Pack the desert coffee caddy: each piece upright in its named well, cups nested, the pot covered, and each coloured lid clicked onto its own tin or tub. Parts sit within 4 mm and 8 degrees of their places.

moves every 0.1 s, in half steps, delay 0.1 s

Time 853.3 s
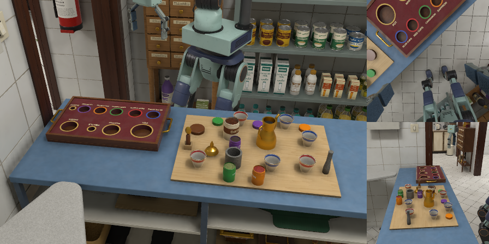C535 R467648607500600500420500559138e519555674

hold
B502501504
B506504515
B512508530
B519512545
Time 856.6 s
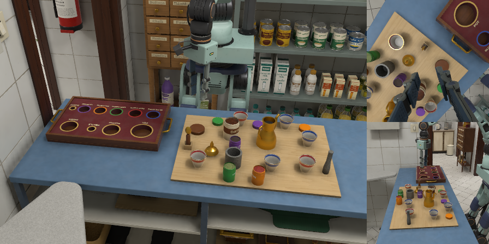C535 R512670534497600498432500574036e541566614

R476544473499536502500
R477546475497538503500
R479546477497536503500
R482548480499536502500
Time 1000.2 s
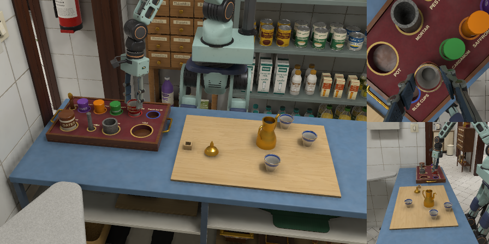C535 R452703573491599489425500566053e506570619

R500504500500500500512
hold
hold
hold
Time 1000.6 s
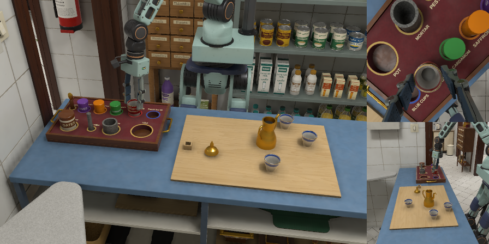C535 R452703573491599489425500566063e506570619

R502488499
R505470497
R525458485502498499500
R553458465502494499500
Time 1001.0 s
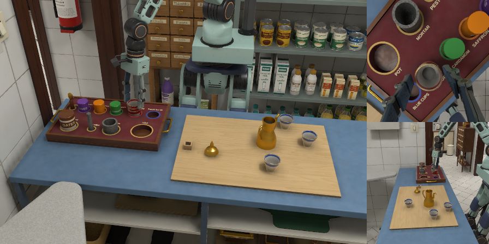C535 R452701573491599489425500566065e507568620

R577466448502490499507
R586476444504488499500
R590484441503486497500
R590490441501486498500
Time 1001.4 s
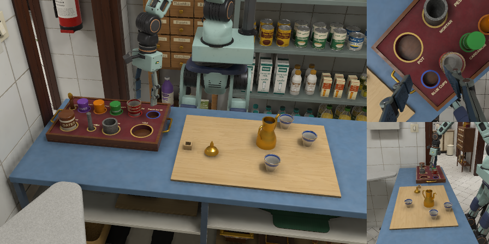C535 R465693565492599490421499562070e517565620

R592492440501486498500
R592494442503486497500
R594496440503486497500
R593498438501486498500
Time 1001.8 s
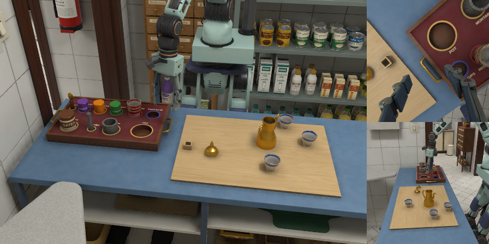C535 R487691551494599492415499552072e524565617

R591498438501486498500
R592500440503486497500
R592502440501486498500
R594504440501486498500
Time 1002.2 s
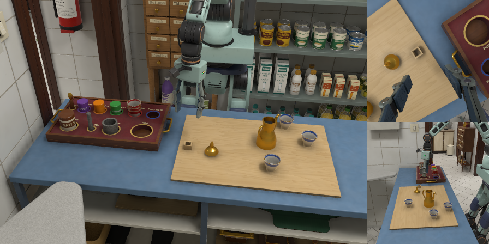C535 R507690538496600494410499543072e531568611

R594504440502486499500
R592506440502486499500
R594508440501486498500
R590508441501486498500
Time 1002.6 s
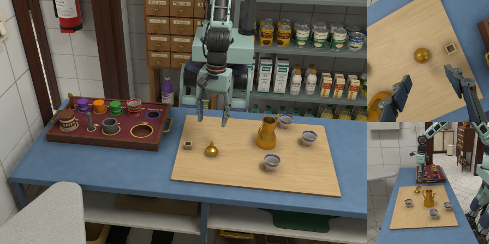C535 R527691525497600495406499533072e538574603

R590510441502486499500
R594512440502486499500
R592514440501486498500
R590518441501486498500
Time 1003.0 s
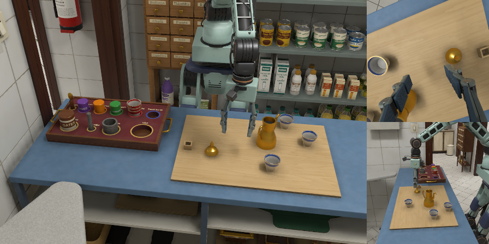C535 R547694512498600498403499523072e545584593

R590524441502486499500
R586530444502488499500
R570532452501490498500
R544532470499494498500
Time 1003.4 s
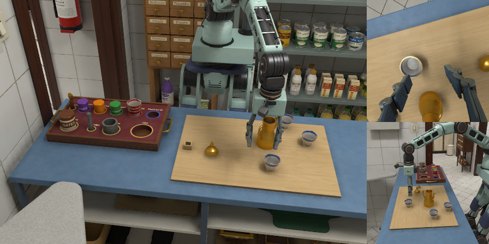C535 R567699500499600500401499513072e554602583

R523524484
R508510492
R501502496
hold
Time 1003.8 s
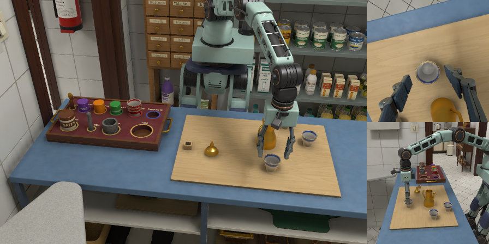C535 R573704496500600500401500511072e557612579

hold
R501512502
R501526502
R501532502
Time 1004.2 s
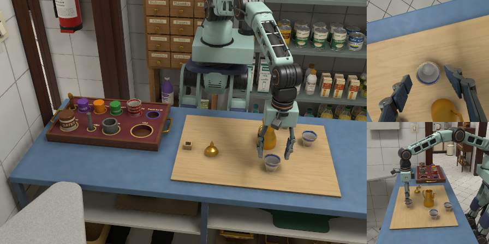C535 R573705496500600500401500511072e557612579

R500528500
R500516500
hold
hold
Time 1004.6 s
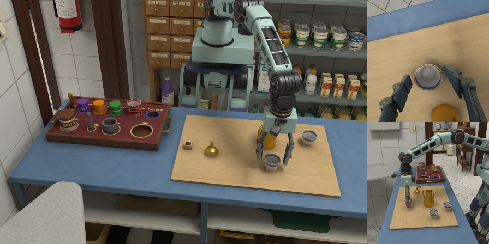C535 R573710496500600500401500511072e557614579

R500498500500500500471
hold
hold
hold
hold
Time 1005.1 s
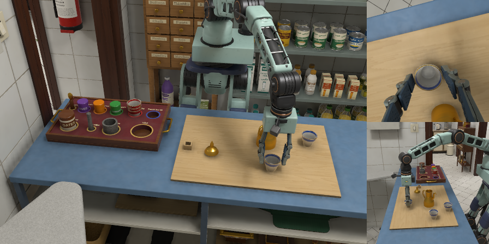C535 R573710496500600500401500511059e557614579

hold
R498496501
R495478503
R486458510500502500500
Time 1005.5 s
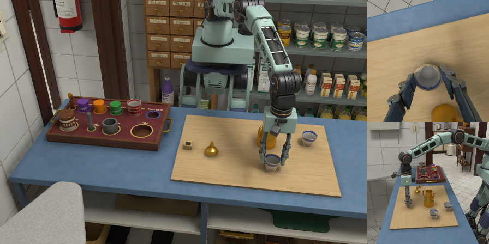C535 R573710496500600500401500511051e557614579

R462446527500510500500
R440444545500518500500
R426452557500520500500
R419464561502522499500
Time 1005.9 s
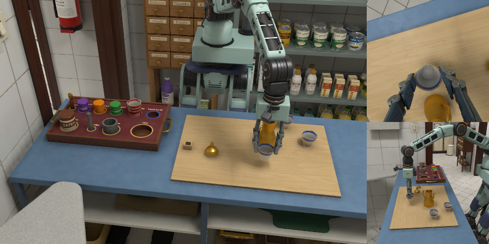C535 R566700501500600499402500517051e553600584

R415474562502522501500
R413480563502522501500
R415484562502520499500
R411488563502520499500
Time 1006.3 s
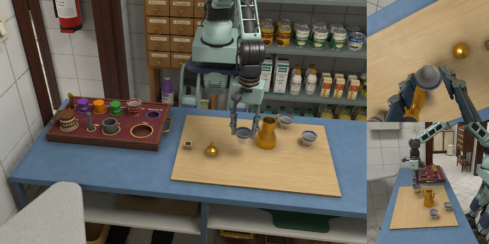C535 R548693514500600499406500533051e545584594

R413490563502520501500
R416494564502522501500
R414496565501522502500
R413498563500520500500
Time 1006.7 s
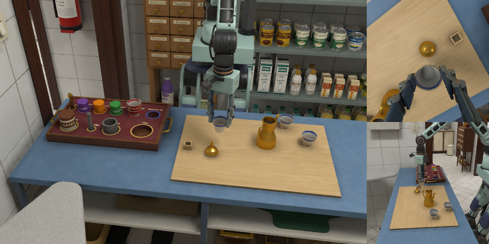C535 R529691528500600500412500547051e538574603

R413500563502520499500
R414502565502520499500
R413504563501522502500
R416506564501522502500
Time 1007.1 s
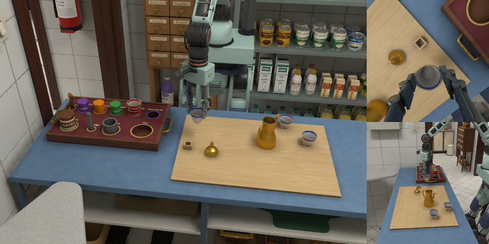C535 R512691540500600500419500559051e531569610

R415508562502520499500
R413510563502520499500
R413514563500522500500
R417518562501522502500
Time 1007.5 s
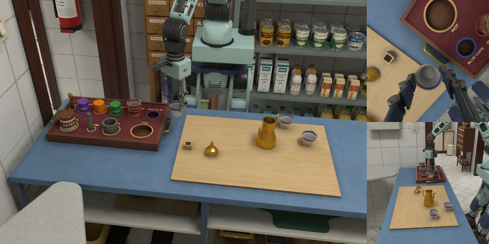C535 R494693553500600500429500571051e525567614

R419526561501520502500
R425532553500518500500
R446534539500512500500
R471530522
